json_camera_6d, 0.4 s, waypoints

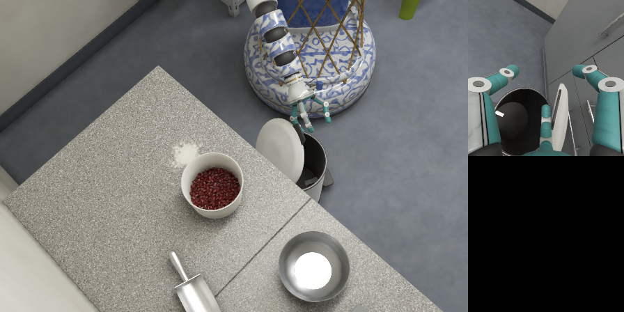R 259 -98 1882, 39 92 6, -90 40 -18, 92, tips 0 -54 147, 46 27 147, -46 27 147. Camera 2299, -7 -39 -92
{"arm": {"position": [0.259, -0.098, 1.882], "rotation": [0.191, -0.013, -0.982, -0.900, 0.397, -0.180], "gripper": 0.092, "thumb": [0.000, -0.054, 0.147], "index": [0.046, 0.027, 0.147], "middle": [-0.046, 0.027, 0.147]}}

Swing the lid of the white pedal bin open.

{"arm": {"position": [0.170, -0.085, 1.831], "rotation": [0.183, -0.039, -0.982, -0.901, 0.394, -0.183], "gripper": 0.092, "thumb": [0.000, -0.054, 0.147], "index": [0.047, 0.027, 0.147], "middle": [-0.045, 0.028, 0.147]}}
